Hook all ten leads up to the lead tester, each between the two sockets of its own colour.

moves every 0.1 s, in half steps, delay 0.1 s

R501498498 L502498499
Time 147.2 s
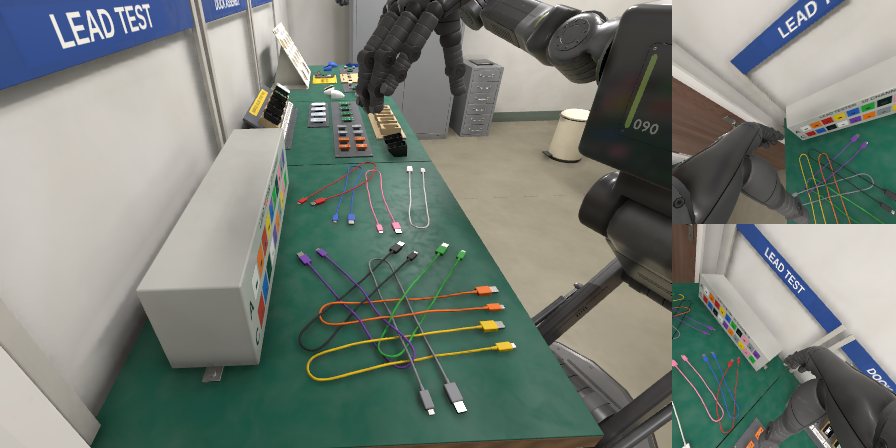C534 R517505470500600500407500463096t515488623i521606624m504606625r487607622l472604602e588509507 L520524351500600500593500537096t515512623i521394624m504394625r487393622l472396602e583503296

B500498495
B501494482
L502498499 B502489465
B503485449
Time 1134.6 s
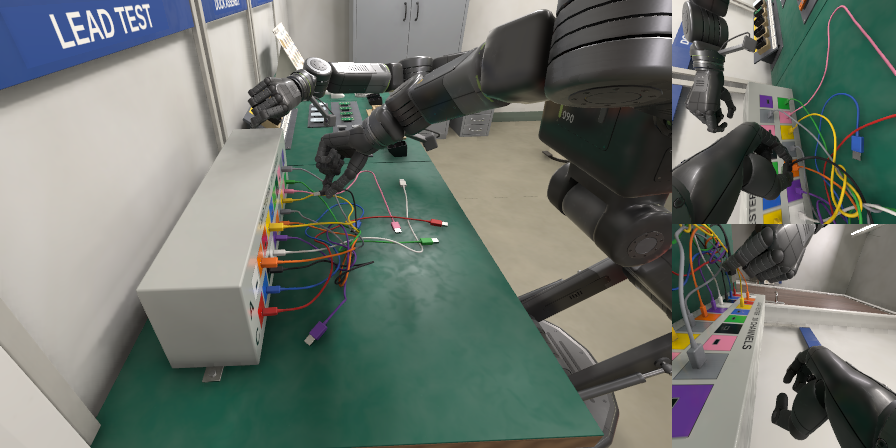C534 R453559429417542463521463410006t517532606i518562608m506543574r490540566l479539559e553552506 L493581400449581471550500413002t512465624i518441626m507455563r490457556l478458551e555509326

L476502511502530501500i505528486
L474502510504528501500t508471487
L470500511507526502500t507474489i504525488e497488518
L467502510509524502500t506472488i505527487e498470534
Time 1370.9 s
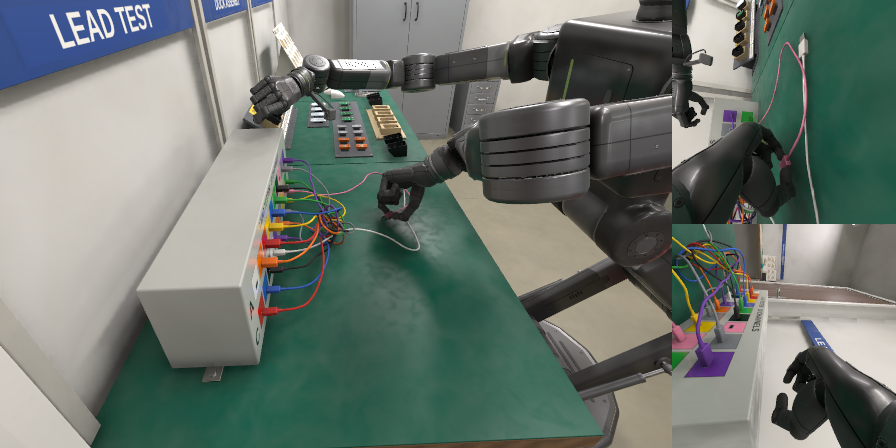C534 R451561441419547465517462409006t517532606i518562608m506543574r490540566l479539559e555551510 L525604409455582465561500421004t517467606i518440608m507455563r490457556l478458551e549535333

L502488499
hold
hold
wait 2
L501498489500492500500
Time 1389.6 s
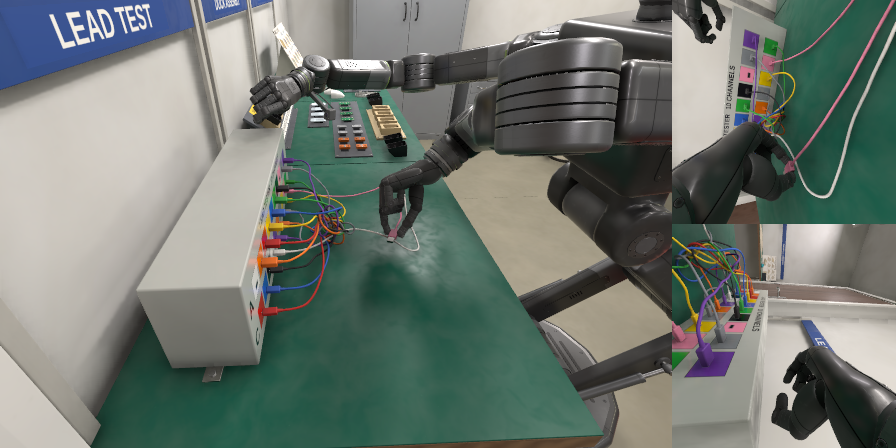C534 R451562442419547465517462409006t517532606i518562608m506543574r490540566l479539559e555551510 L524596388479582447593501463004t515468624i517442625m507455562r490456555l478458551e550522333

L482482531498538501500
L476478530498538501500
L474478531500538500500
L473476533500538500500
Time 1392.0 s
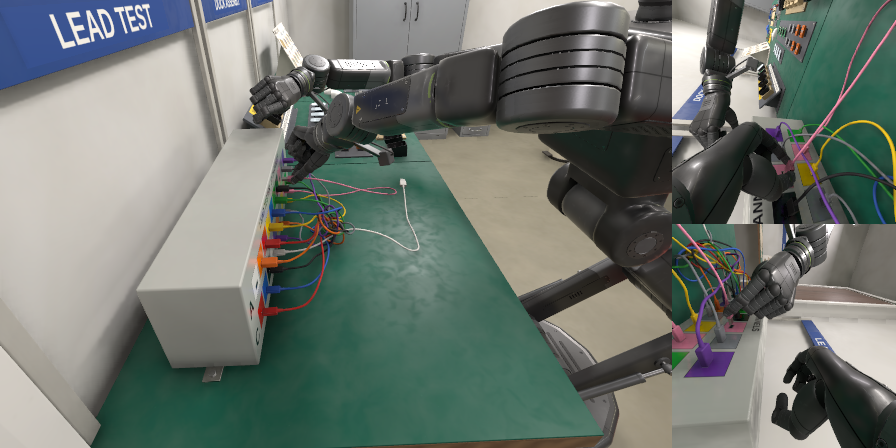C534 R451561441419547465517463409006t517532606i518562608m506543574r490540566l479539559e555551510 L476583419438578503508510401004t515467624i516442626m507455562r490456555l478458550e550517335

hold
hold
hold
hold
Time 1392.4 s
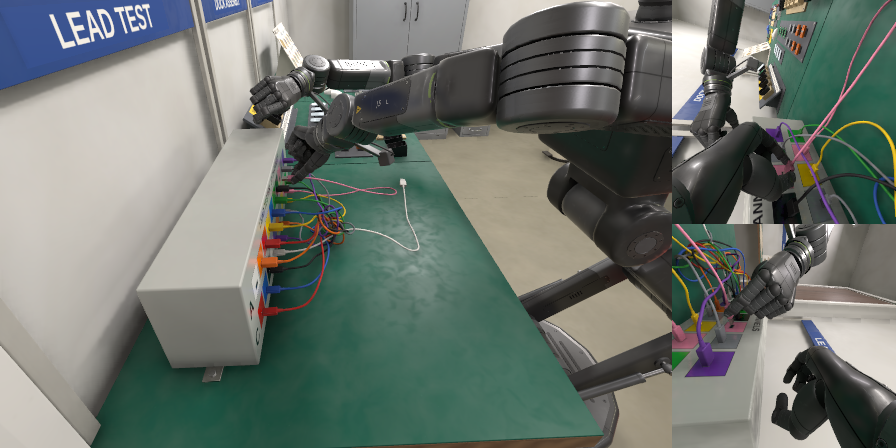C534 R451562441419547465517462409006t517532606i518562608m506543574r490540566l479539559e555551510 L476583419438578503508510401004t515467624i516442625m507455562r490456555l478458550e550517335

hold
hold
L506498498
hold
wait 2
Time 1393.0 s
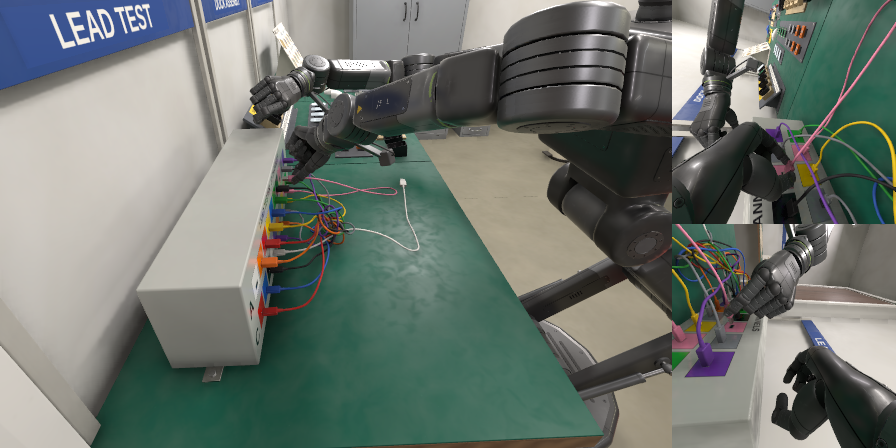C534 R451562442419547465517462409006t517532606i518562608m506543574r490540566l479539559e555551510 L477583419438578503508510401004t515467624i516442625m507455562r490456555l478458550e550517334

L502498499498504499500
L500498500497508497500e498502507
L498496501
Lt500487496
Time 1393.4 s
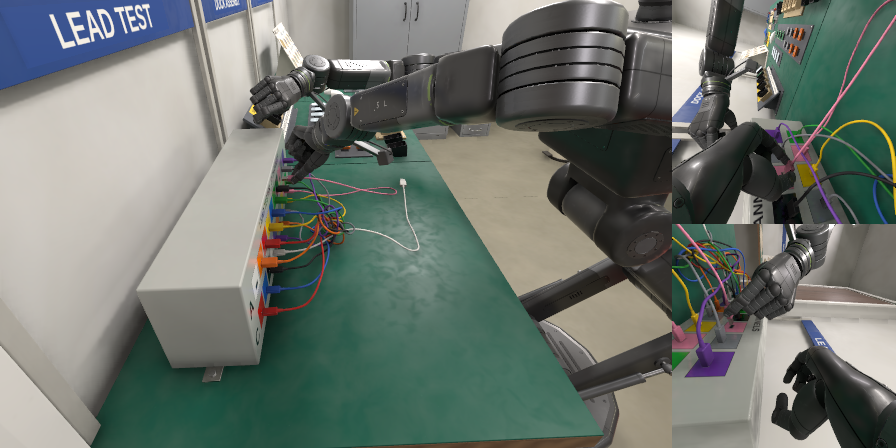C534 R451562442419547465517462409006t517532606i518562608m506543574r490540566l479539559e555551510 L476583419439579504505509401004t515467624i516442625m507455562r490456555l478458550e550517335

L500498500
L500498500
L500498500
hold
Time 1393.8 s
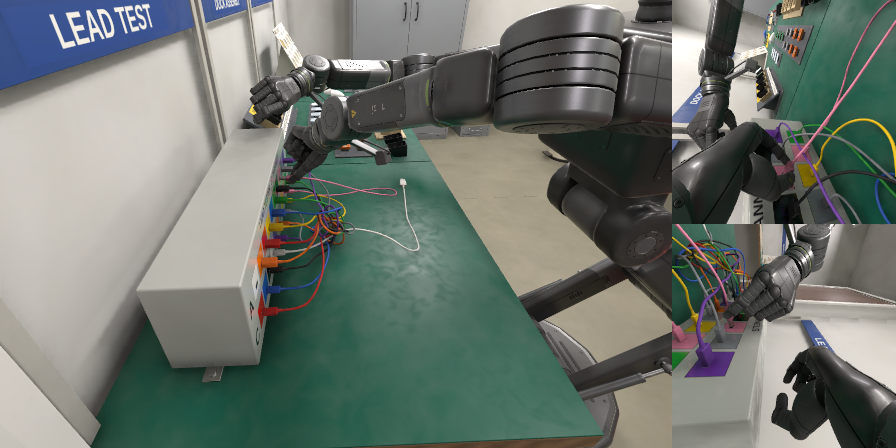C534 R451562441419547465517462409006t517532606i518562608m506543574r490540566l479539559e555551510 L475583419439579504505509400004t514467624i516442625m507455562r490456555l478458550e550518335

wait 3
L502498499
L499498498
hold
L499498498
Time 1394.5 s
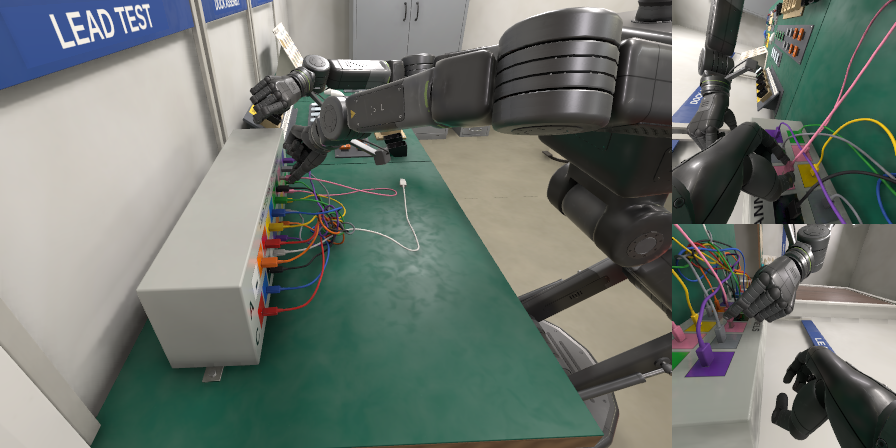C534 R451562442419547465517462409006t517532606i518562608m506543574r490540566l479539559e555551510 L475583419439579504505509400004t514467624i516442625m507455562r490456555l478458551e549519336

L499496498
L499496498
L499496498
L499498498
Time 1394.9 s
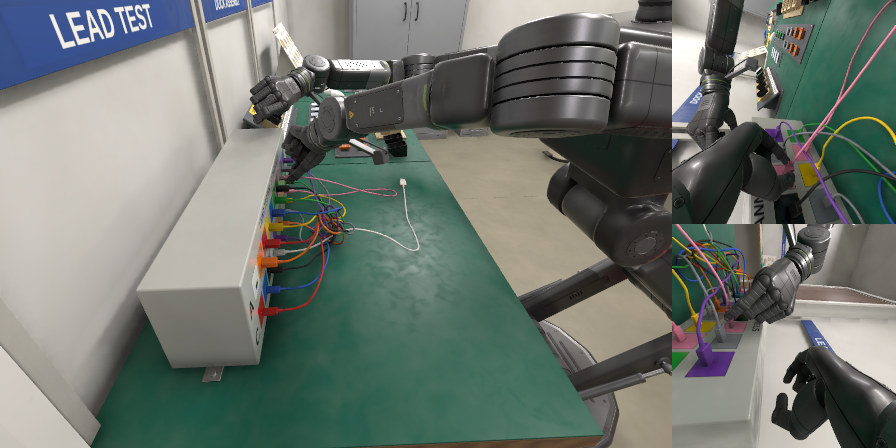C534 R451562442419547465517462409006t517532606i518562608m506543574r490540566l479539559e555551510 L475583419439579504505509400004t514467624i516442625m507455562r490456555l478458550e549519336

L499498498
Lt502485496i502514495m500500501
Lt502482494i503517493
Lt503479493i504520492
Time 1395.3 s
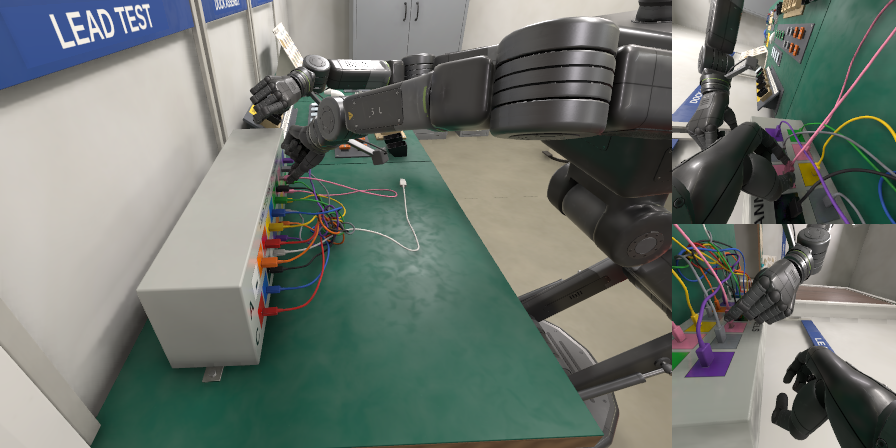C534 R451562442419547465517462409006t517532606i518562608m506543574r490540566l479539559e555552510 L474583419439579504505509400004t514468624i516442625m507455562r490456555l478458550e549520336

Lt502477491i504523490
Lt503474489i504525488
Lt502476491i500522490
Lt503474489i503525488
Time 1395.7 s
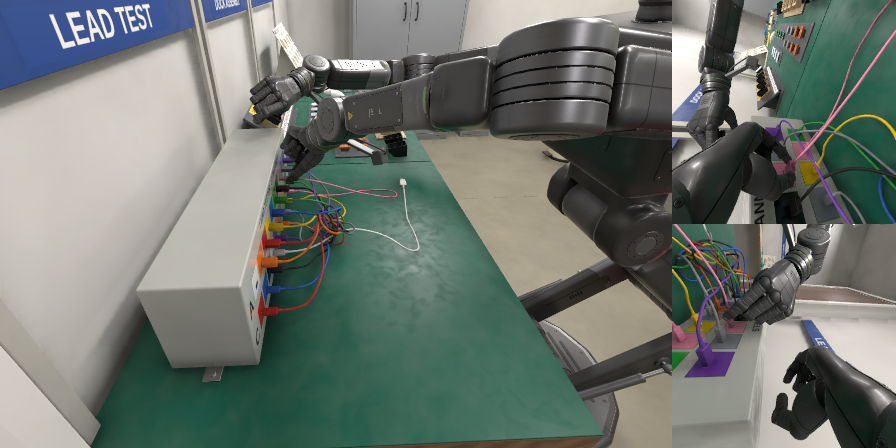C534 R451562441419547465517462409006t517532606i518562608m506543574r490540566l479539559e555552510 L474583419439579504505509401003t515467624i519443625m507455563r490456555l478458551e549520336

Lt504471488i505527487
Lt504474489i504524488
Lt504471488i505527487
hold
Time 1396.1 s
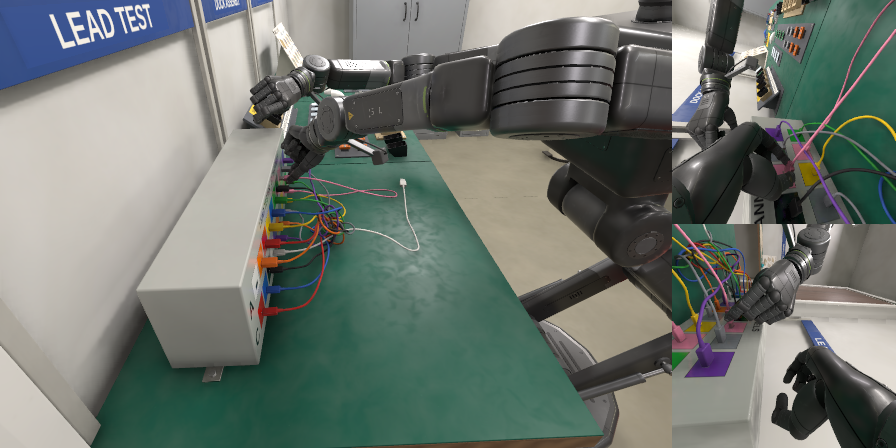C534 R451562442419547465517462409006t517532606i518562608m506543574r490540566l479539559e555552510 L474583419439579504505509401003t514467624i516443625m507455563r490456555l478458550e549520336

L499498498
L498496499
L495496497
L495498497
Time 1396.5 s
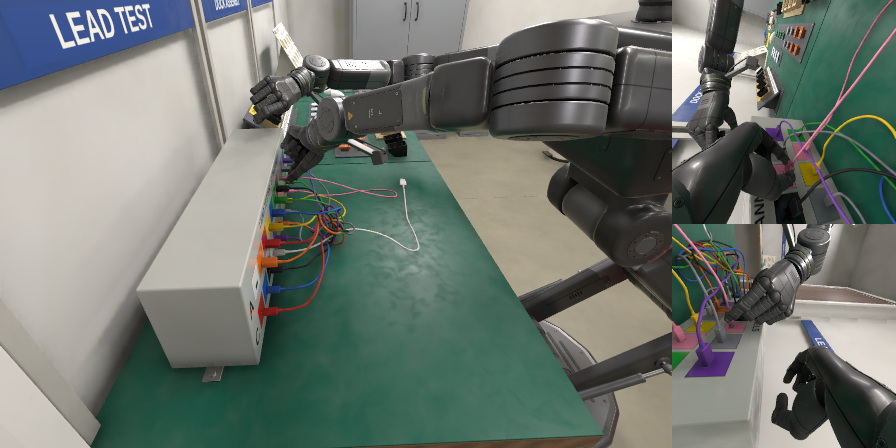C534 R452562442419547465517462409006t517532606i518562608m506543574r490540566l479539559e555552510 L474583419439579504505509401003t515467624i516442625m507455563r490456555l478458551e549520336

L493498496
L493498496
L493498496
L493498496
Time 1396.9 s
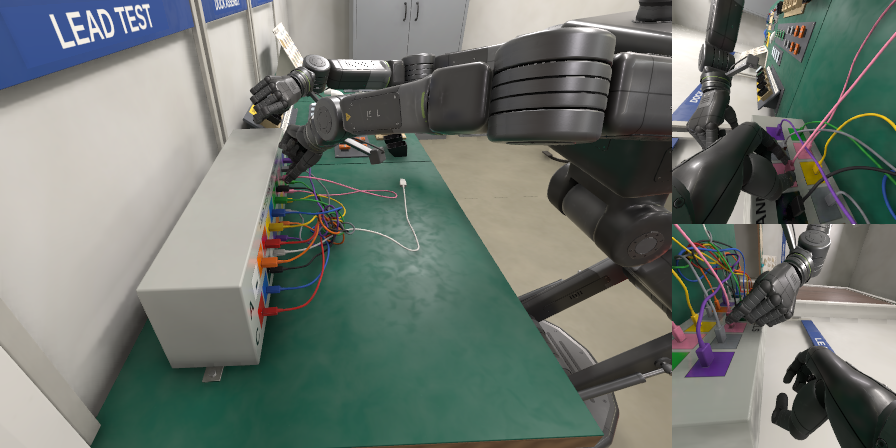C534 R452562442419547465517462409006t517532606i518562608m506543574r490540566l479539559e555552510 L473582419440580504505509400003t515467624i516442625m507455563r490456555l478458550e549522336

L493498496
L493498496499500502500
hold
hold
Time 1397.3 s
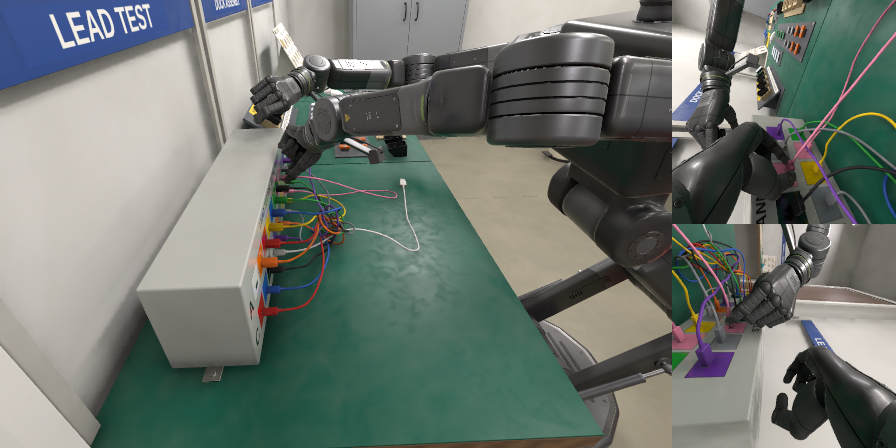C534 R452561442419547465517462409006t517532606i518562608m506543574r490540566l479539559e555552510 L473582419440580504504509400003t516467624i516443625m507455563r490456555l478458550e549522336

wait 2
L497498497t500479493i503520492
L501498498t500494498i501506498
L501498498t500501500i500499500
Lt500501500i500499500
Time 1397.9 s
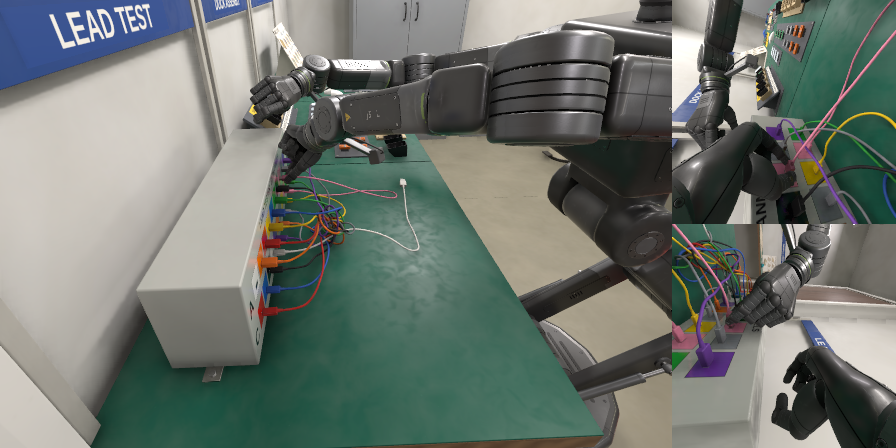C534 R452562442419547465517462409006t517532606i518562608m506543574r490540566l479539559e555552510 L473582419439579504504508400004t516467624i516442625m507455563r490456555l478458551e549522336

Lt500502500i500498500
L504498499t500502500i500498500
L508498498498500501500t500505500i500494500m500500502r500501502l500501501
L512498498496500499500t499503500i499495500m500502504r500502504l500501503
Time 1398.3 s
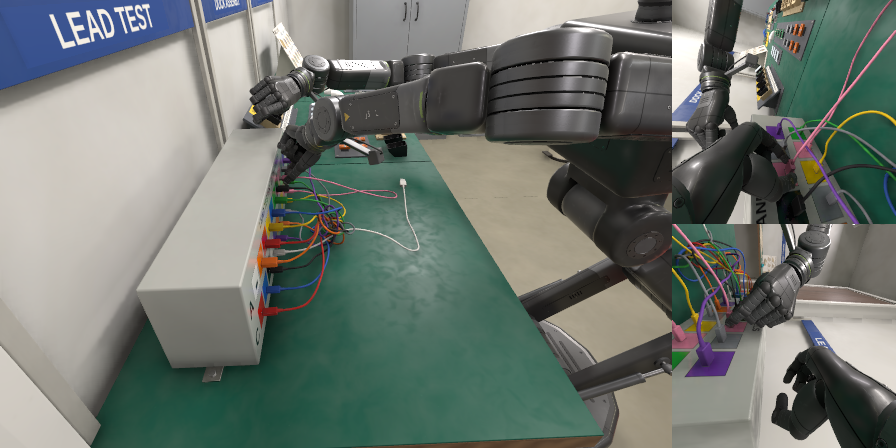C534 R451562441419547465517462409006t517532606i518562608m506543574r490540566l479539559e555552510 L472582419439579504504508400008t516470624i516439626m507455563r490456555l478458550e549521336

L519502501492500502500t499501500m499501507r500504505l501502506
L521506502491500505500m499500505r500502506l501501504
L523504501489500505500m500500503r500501503e503478510
L523500499491500505500m500500502r500500502l500500502e502488501
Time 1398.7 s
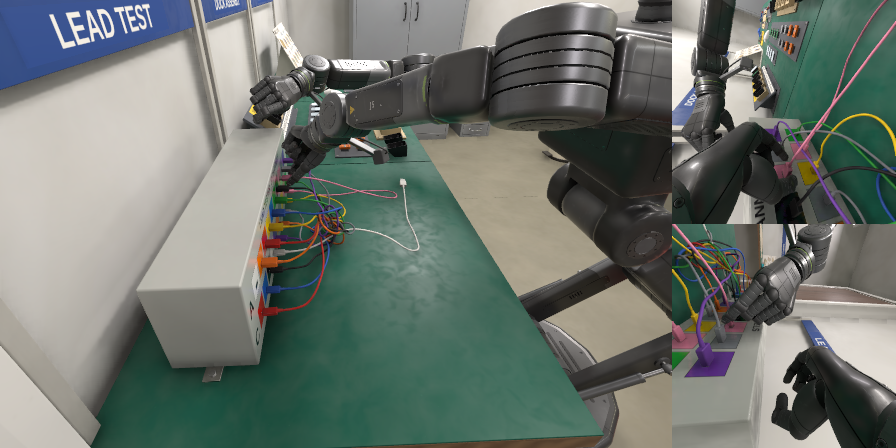C534 R451562441419547465517462409006t517532606i518562608m506543574r490540566l479539559e555551510 L475583419438578500504504400013t515473624i515434626m506456569r490460561l479460556e549517338

L520498498m500500502r500500502e502488501
L516498497m500500502e502492499
L510496499m500500502r500500502l500500502
Lm500500502r500500502
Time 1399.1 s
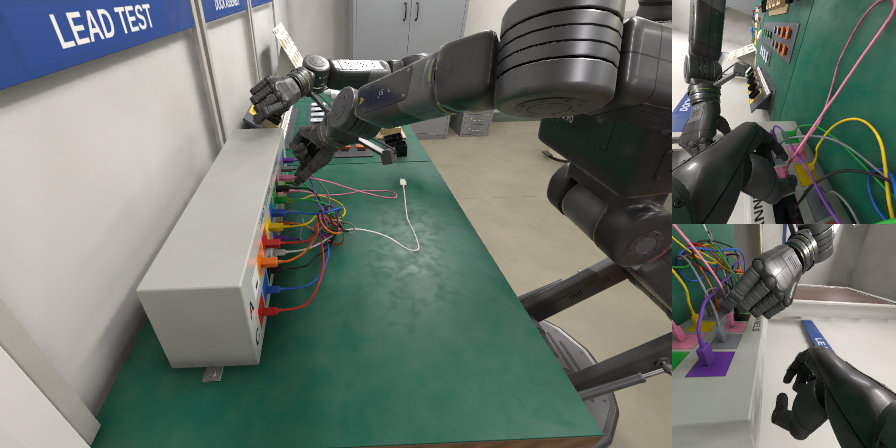C534 R451561441419547465517462409006t517532606i518562608m506543574r490540566l479539559e555551510 L478583419436577497504500400012t515472624i515434626m506456571r490460564l478460557e550514338

Lm500500502
Ll501501501
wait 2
L501496498t500495500i501506500
L499496496
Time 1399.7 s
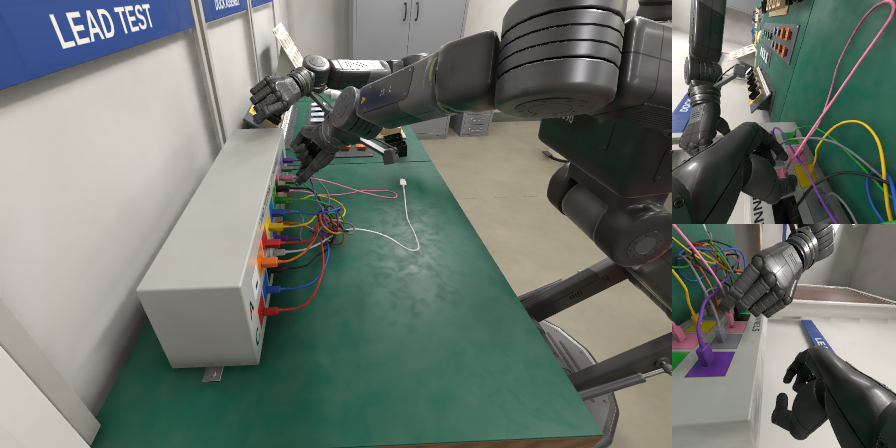C534 R451562441419547465517462409006t517532606i518562608m506543574r490540566l479539559e555551510 L479583419436577497504500400012t515472624i515434626m507457574r490460566l479461560e550514338

Lt500495500i501506500
Lt500496500i500506500
Lt500496500i500506500
Lt500496500i501506500
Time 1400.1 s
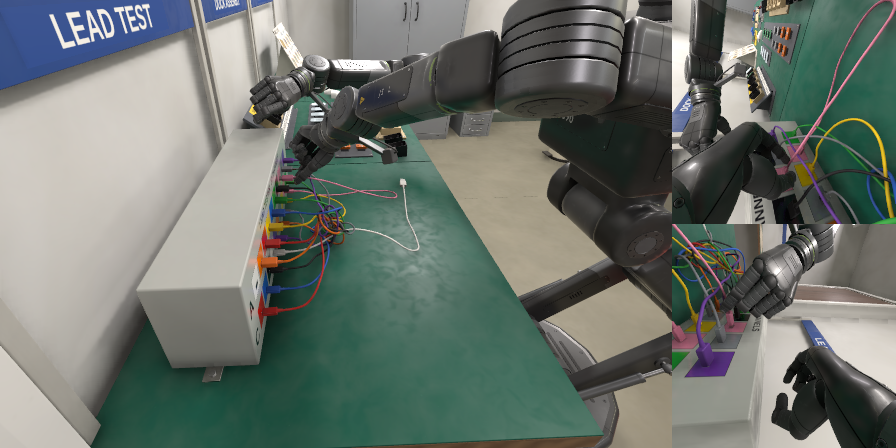C534 R451562442419547465517462409006t517532606i518562608m506543574r490540566l479539559e555551510 L478583419436577497504500400003t515467624i516441626m507457574r490460566l479461560e550514338

Lt500496500i501506499
L503498497t500496500i501507499
L499498496t500495500
L495496497t500495500i501505499
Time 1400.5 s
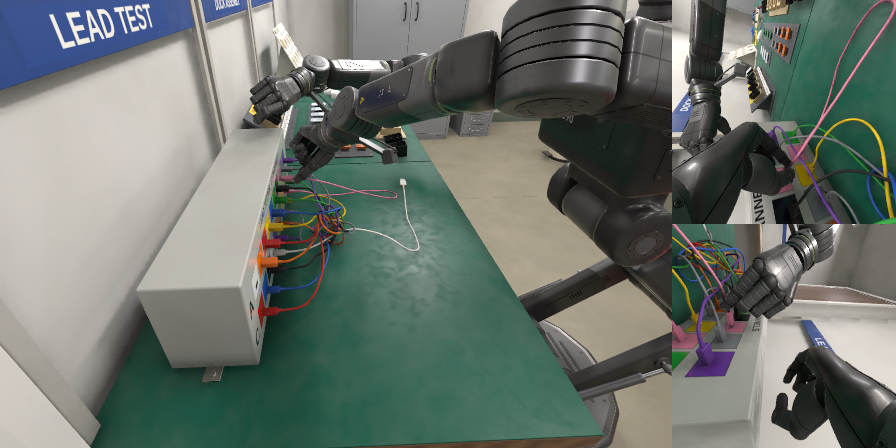C534 R451562442419547465517462409006t517532606i518562608m506543574r490540566l479539559e555551510 L478583419436577497504500400000t515462625i517447626m506457574r490460566l479461560e550514338

L493496498t500493500i501506499
L489498497t500494498
L486498496t501486495i502513495m500500498r500499498l500500498
L486498494t502480491i503520491m500500497r500500497
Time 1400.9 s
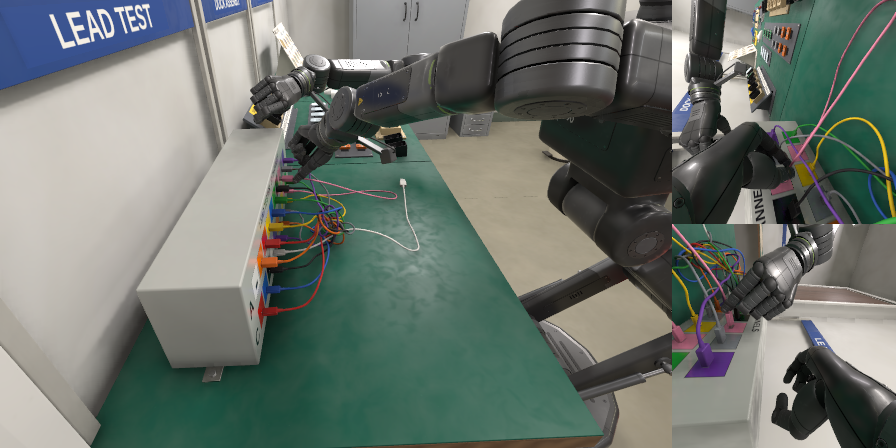C534 R452561442419547465517462409006t517532606i518562608m506543574r490540566l479539559e555551510 L477583419437577498504500400000t515460626i517448626m506457574r490460566l479461560e550515338

L486496494t502477490i503522490m500500497l500500497
L484496494m500500497r500500497
L483496493m500500497r500500497l501499497
L487498491m500500497r500500497
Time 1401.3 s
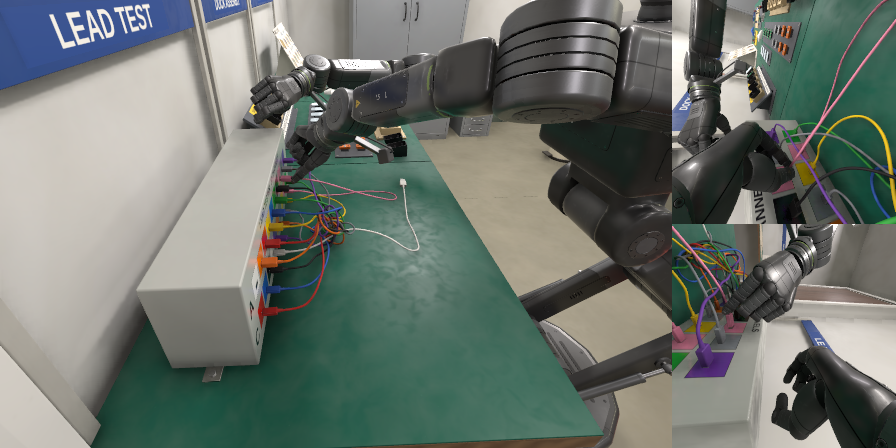C534 R452561442419547465517462409006t517532606i518562608m506543574r490540566l479539559e555552510 L476583419437577498504500400000t516461625i517450625m506457570r491460563l479461557e549516338

L489498491m500500497r500500497l500499498
L488500493m500500497r500500497l500500498
L488500495m500500497l500500498
L489498497m500500497r499499498l500499498
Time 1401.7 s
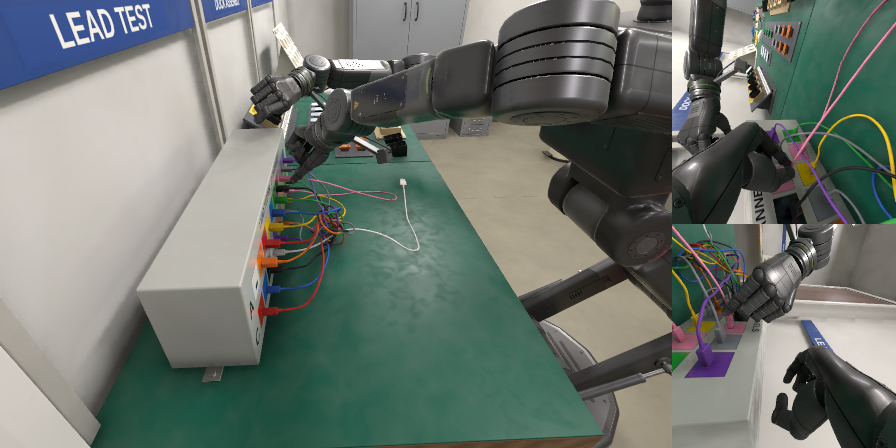C534 R452561442419547465517462409006t517532606i518562608m506543574r490540566l479539559e555552510 L476583419437577498504500400000t516461625i517450625m507456566r491460559l479460554e549517338

L488496495m500499498
L488494493l500499499
L487494491m500499499r500499499l500499499
L486496490
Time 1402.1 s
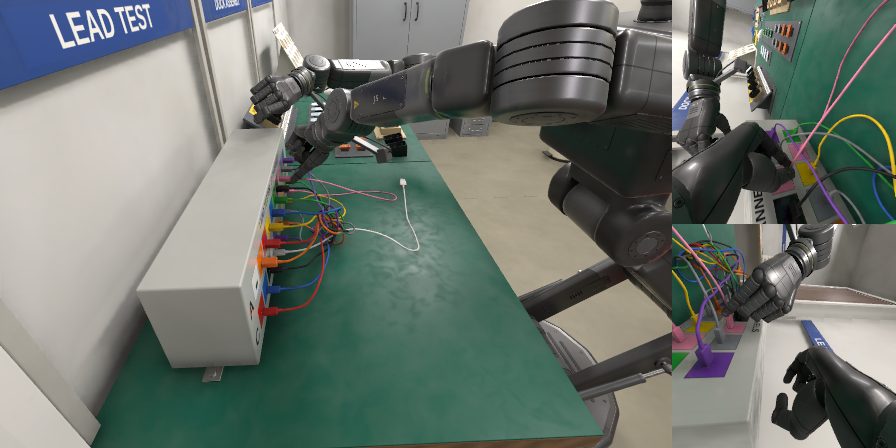C534 R452561441419547465517462409006t517532606i518562608m506543574r490540566l479539559e555552510 L476583420437578498504500400000t516461625i517450625m507456563r490459557l478459552e549517339

Lr500498499
L487498491
hold
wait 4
L485496492
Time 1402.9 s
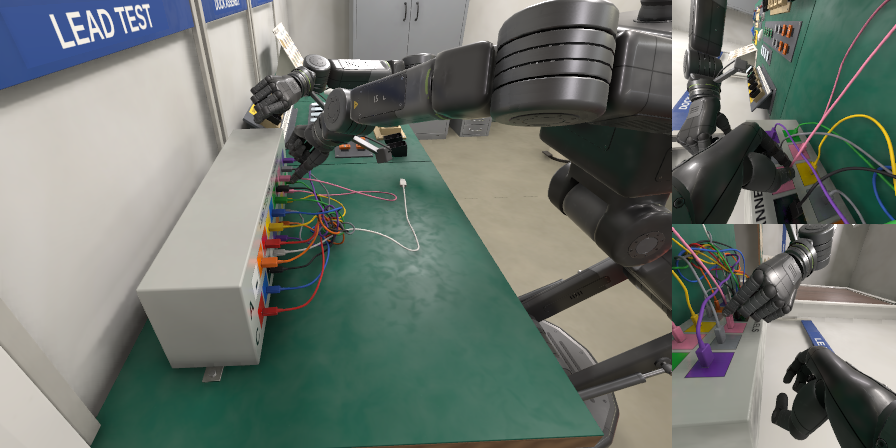C534 R452561442419547465517462409006t517532606i518562608m506543574r490540566l479539559e555552510 L476583420437578498504500400000t516461625i517450625m507455563r490457556l478458551e549517338

hold
L483496493
L484496494
L483496493
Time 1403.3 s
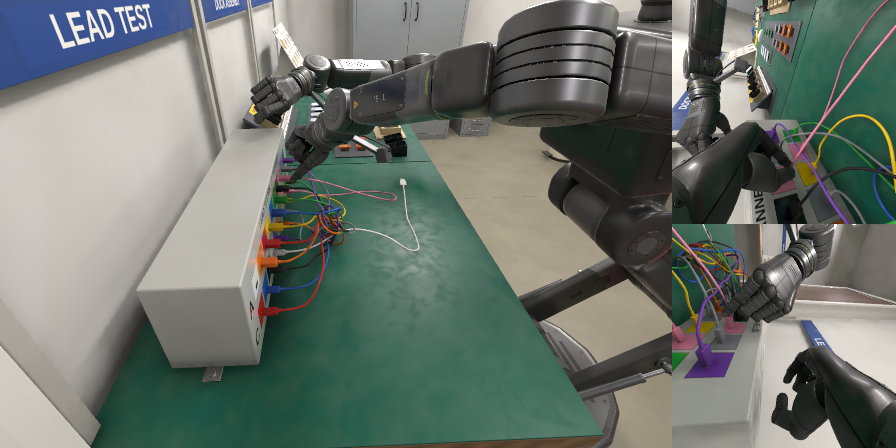C534 R452561442419547465517462409006t517532606i518562608m506543574r490540566l479539559e555552510 L476583420437578498504500400000t516461625i517450625m507455563r490457556l478458551e549517338

L483498491
hold
L481498491
L481498493
hold
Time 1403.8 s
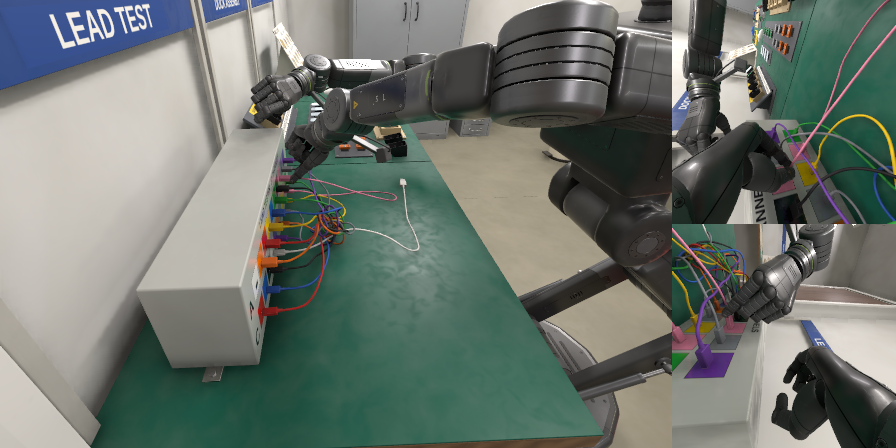C534 R452561442419547465517462409006t517532606i518562608m506543574r490540566l479539559e555552510 L476583420437578498504500400000t516461625i518450625m507455563r490457556l478458551e549518339

hold
L481498491
hold
L483498491
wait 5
L491500492t501480492i503517492m500500501r500500501
L500500492t500493496i500504497m500501505r500501502l500500502
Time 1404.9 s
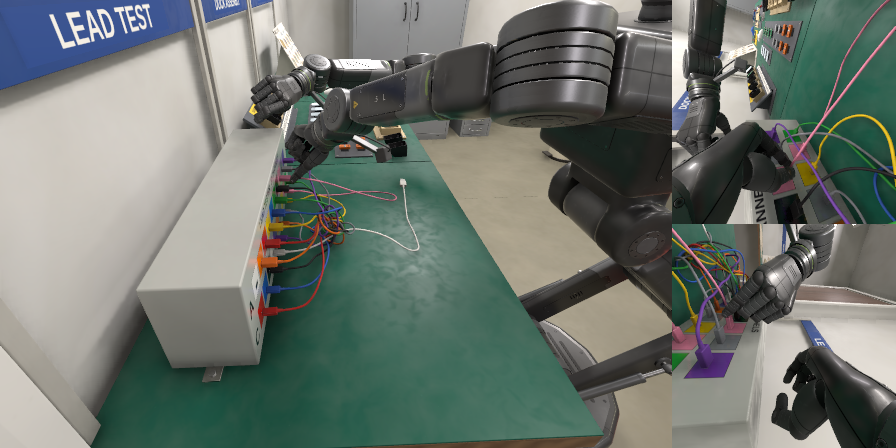C534 R452561442419547465517462409006t517532606i518562608m506543574r490540566l479539559e555552510 L476583420437578498504500400000t516461625i518450625m507455563r490457556l478458551e549518339

L502500493t500507499i499489500m500501509r500502505l501503505e502498493
L505500494t499513500i498484500m500499507r500502508l501503507e501510489
L507496496t499515500i498484500m500500503r500501507
L516492497t499509500i499491500m500500502l500500504
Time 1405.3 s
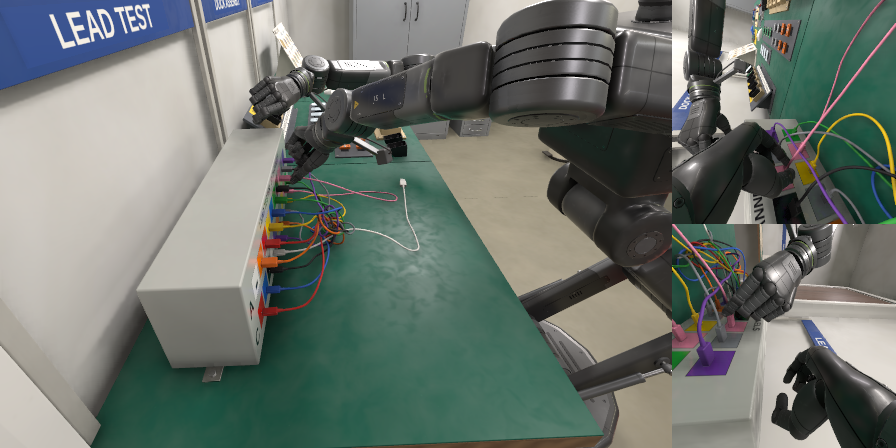C534 R451562441419547465517462409006t517532606i518562608m506543574r490540566l479539559e555552510 L476584419436577497504500400003t516466624i516441625m507456571r490459561l479461556e549517337

L529482500t500502500i500498500r500500502l500500502
L544474499501502502500m500500502
L560464498501506502500
L572458495499510504500
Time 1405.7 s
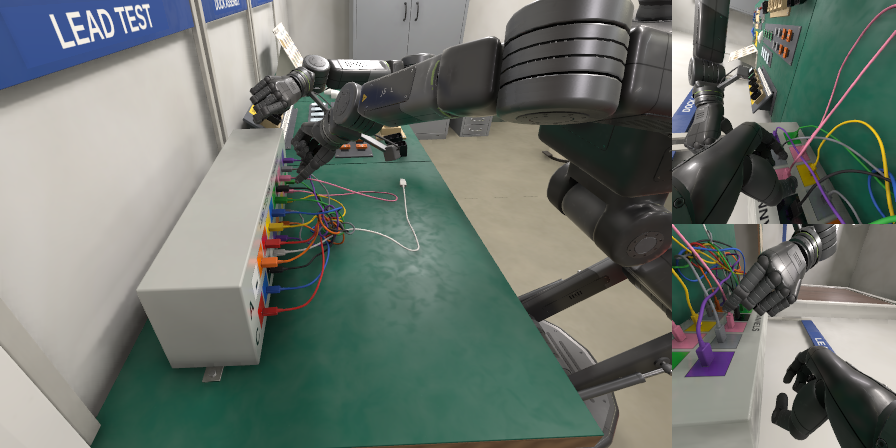C534 R451562442419547465517462409006t517532606i518562608m506543574r490540566l479539559e555551510 L480581419436577498504500400015t515474624i515432625m507456573r490460566l479461560e550515335

L580456495499516504500m500500501e523464460
L582462494501522502500e526462463
L574478494500528500500e525462472
L563494495499532498500e519470482
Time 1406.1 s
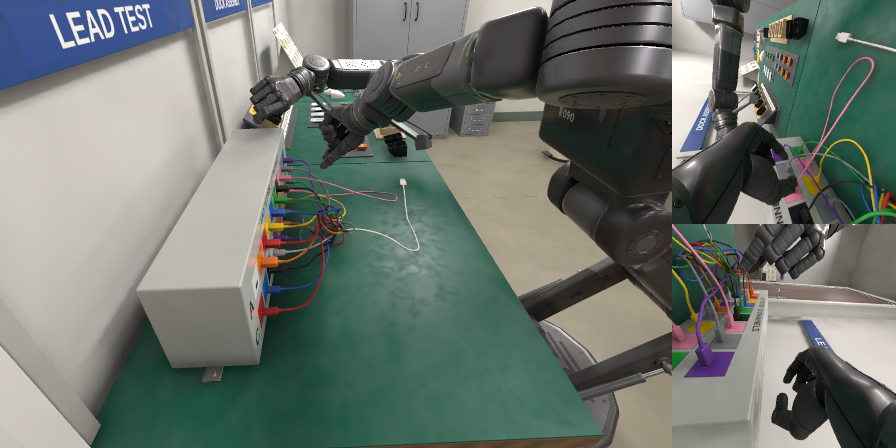C534 R451561441419547465517462409006t517532606i518562608m506543574r490540566l479539559e556551510 L495573419434575504493500400015t515474624i515432625m507456574r490460566l479461560e555508326

L553502494499532496500e511500476
L547498496499532496500e506530465
L545502497499530496500
L537502497501526498500
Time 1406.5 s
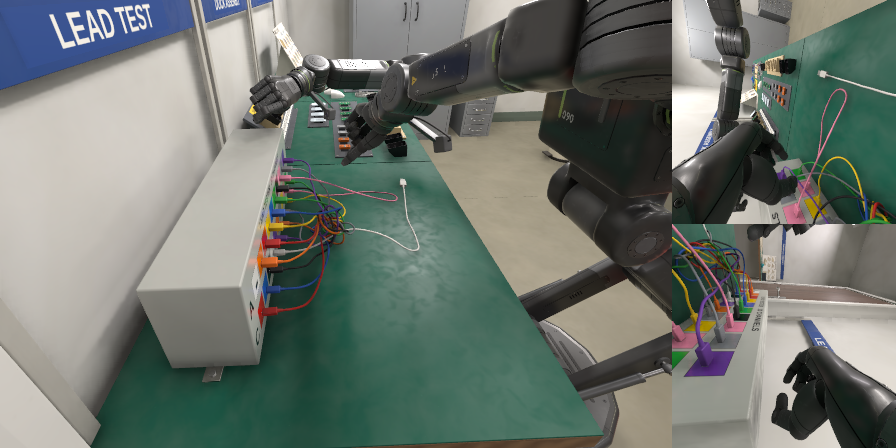C534 R451561442419547465517462409006t517532606i518562608m506543574r490540566l479539559e555551510 L506572418438576518472500404015t515474624i515433625m507456574r490460566l479461560e558507321

L522500497
L510498497500506500500
hold
hold
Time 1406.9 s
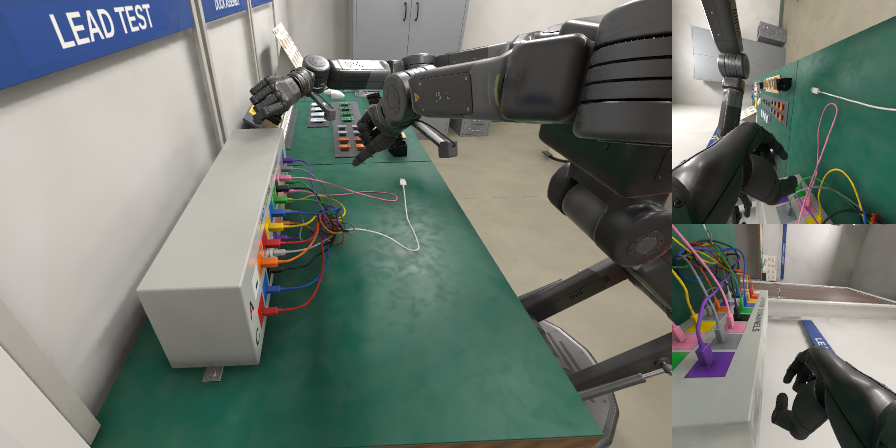C534 R451562441419547465517463409006t517532606i518562608m506543574r490540566l479539559e555551510 L511573418441577525461500408015t515474624i515433625m507456574r490460566l479461560e558514316

hold
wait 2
L500500500
hold
hold
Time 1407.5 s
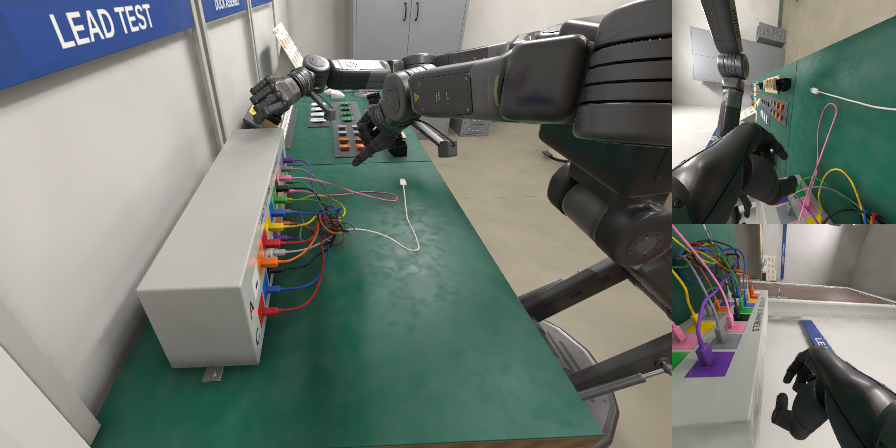C534 R451562441419547465517462409006t517532606i518562608m506543574r490540566l479539559e555551510 L511573418441577525461500408015t515474624i515433625m507456574r490460566l479461560e558514316

hold
Lt500501501i500498501
Lt500509502i499489502
Lt500522502i499476502
Lt500532499i500469498
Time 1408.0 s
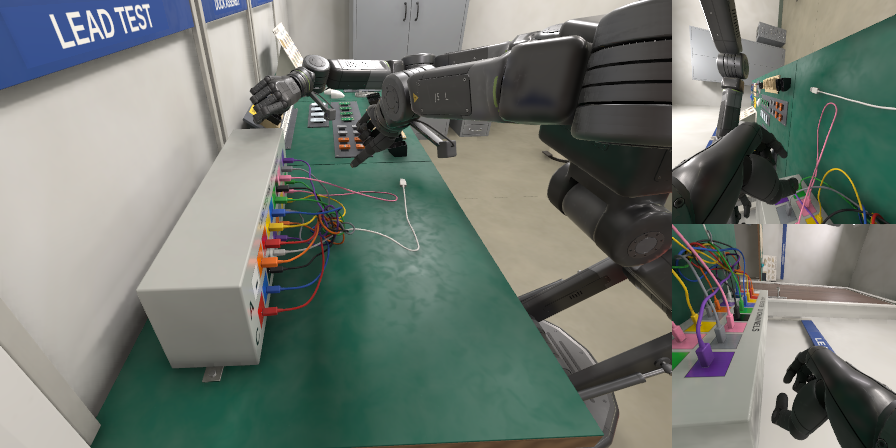C534 R451562441419547465517462409006t517532606i518562608m506543574r490540566l479539559e555551510 L510573418441577525461500408019t515476625i515429626m507456574r490460566l479461560e558515316

Lt500529497i501475496
hold
hold
hold
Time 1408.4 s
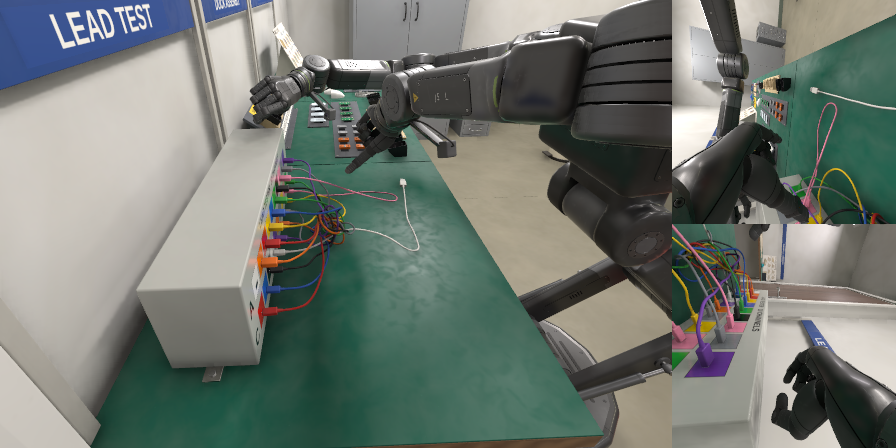C534 R451562441419547465517462409006t517532606i518562608m506543574r490540566l479539559e555551510 L510573418441577525461500408070t515511623i515396624m507456574r490460566l479461560e558515316

hold
hold
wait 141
L509502508500508500500t500492501i500503501
L517508516499516498500t500486501i500509501
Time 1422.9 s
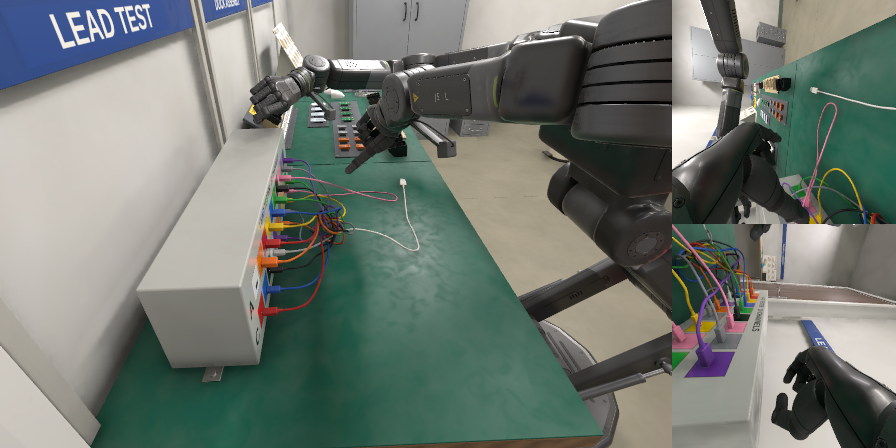C534 R451562441419547465517462409006t517532606i518562608m506543574r490540566l479539559e555551510 L510573418441577525461500408072t515512623i515395624m507456574r490460566l479461560e558515316

L524514524498526499500t500486500i500512501
L525516528498532499500t500488494i500512497
L528518531499536498500t501488487i500511490
L531518532499536498500t501489484i501512483e482550524
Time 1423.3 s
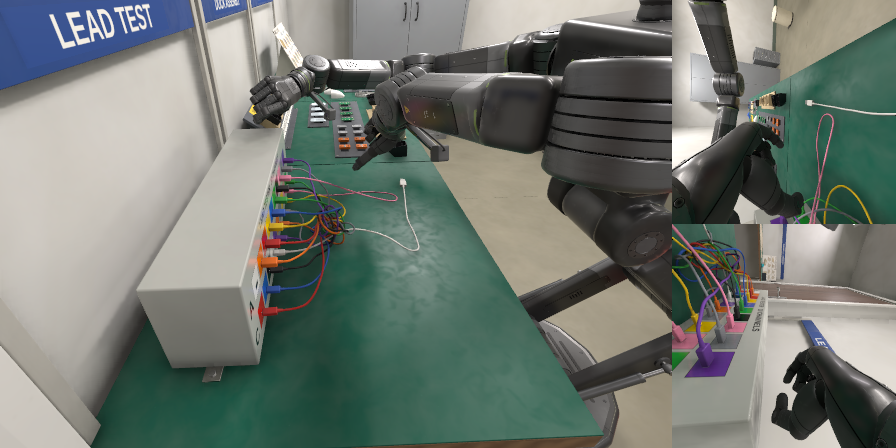C534 R451562441419547465517463409006t517532606i518562608m506543574r490540566l479539559e555551510 L515576424447578534444499417045t515494621i515411624m507456574r490460566l479461560e556523318

L531518532499536498500t501490488i501511486e482540531
L531518534499536498500t501488494i501510492
L531518532499536498500t501490498i501510498
L531518532498536499500t500496500i500505500
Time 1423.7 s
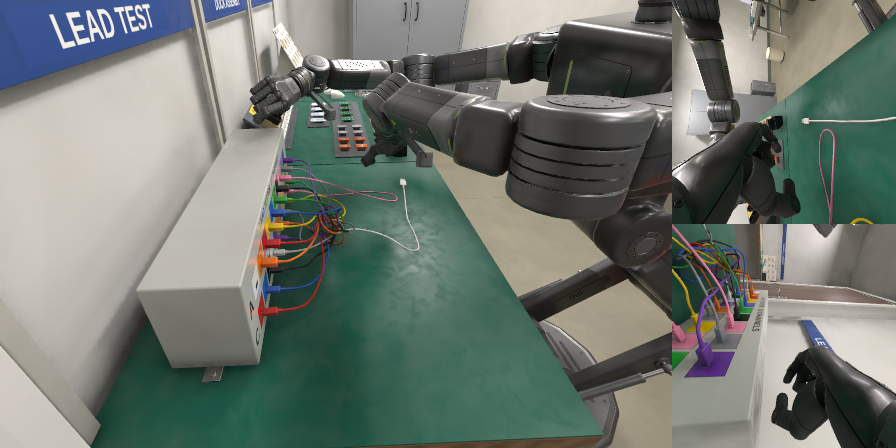C534 R451561441419547465517463409006t517532606i518562608m506543574r490540566l479539559e555552510 L521580431459579546426500433023t517479607i516426608m507456574r490460566l479461560e552532324

L531518532498536499500i501504500
L529520533498536499500t500501500i500502500
L528520531498534499500e487522554
L528522531498536499500t500500499i500502499e488516558
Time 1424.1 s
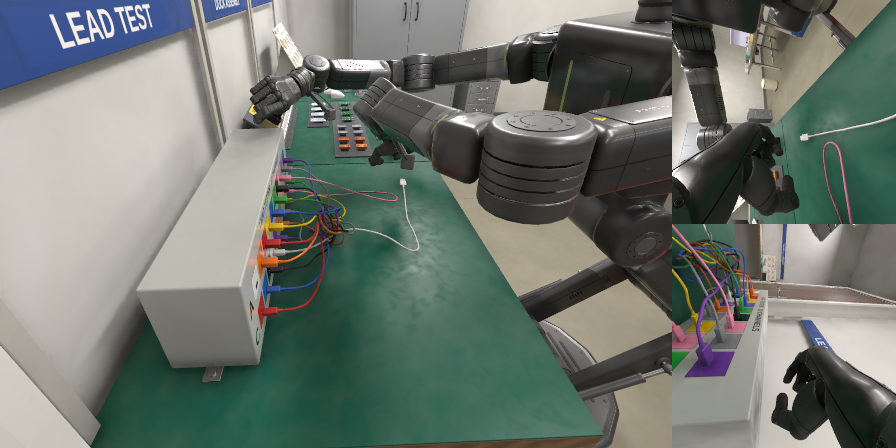C534 R451562442419547465517463409006t517532606i518562608m506543574r490540566l479539559e555552510 L527585438472580553411500454018t517477607i517432608m507456574r490460566l479461560e549538332

L528520531498536499500t500493498i501508498m500500498r500500498l500500498
L528524531498536499500t500499500i500501500m499500500r499500500l501500500
L526522532498534501500t501494499i501504499m500501499r500500499l500500499
L528522531498534501500t500501501i499496501m500500501r500500501l500500501
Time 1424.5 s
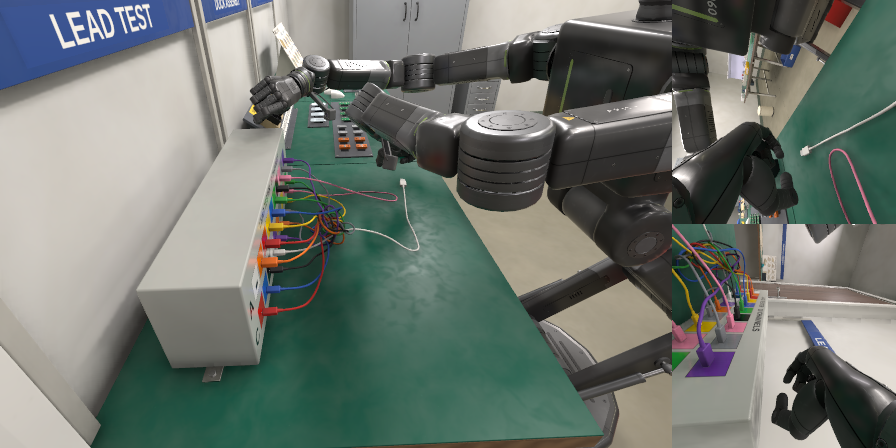C534 R451562442419547465517462409006t517532606i518562608m506543574r490540566l479539559e555551510 L533589445487581557403500477013t517474606i518436607m506456573r490460565l479461559e547542344

L528520531498534501500m500500501
L526522530498532501500
L520530523498526501500e503512558
L515536514498520501500e504514547
